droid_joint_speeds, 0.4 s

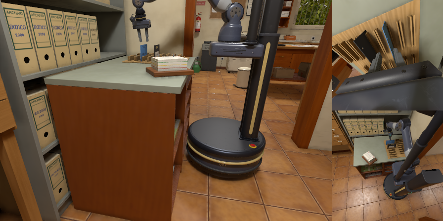R joints -18 58 56 -8 73 -72, 605 148 924, -6 -17 -98, 100 4 -7, 36. Torso joints 533. Base. Camera 74 1410 968, 26 -89 -38, -96 -29 1

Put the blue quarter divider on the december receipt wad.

[0.00, -0.03, 0.10, -0.14, -0.19, 0.00, 0.67, 0.000, 0.000, 0.000, 0.000]
